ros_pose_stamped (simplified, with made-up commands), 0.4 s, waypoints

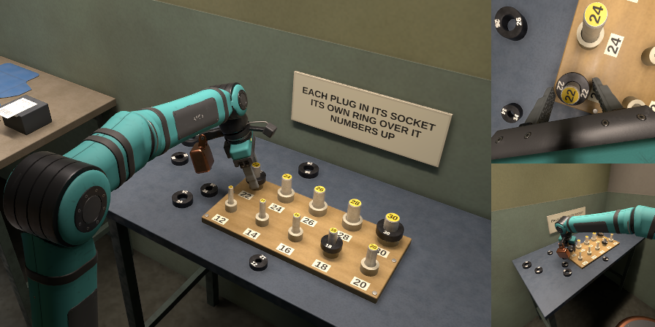R 741 1 36, 14 -28 -95, -90 -45 0, 64. Camera -194 -516 830, 71 41 -58, 50 -86 0
pose: {position: {x: 0.7411, y: 0.0008, z: 0.0356}, orientation: {x: 0.840, y: -0.520, z: 0.135, w: 0.082}}
gripper: {position: 0.0641}

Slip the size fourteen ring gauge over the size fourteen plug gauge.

pose: {position: {x: 0.7536, y: 0.0108, z: 0.0874}, orientation: {x: 0.837, y: -0.529, z: 0.119, w: 0.075}}
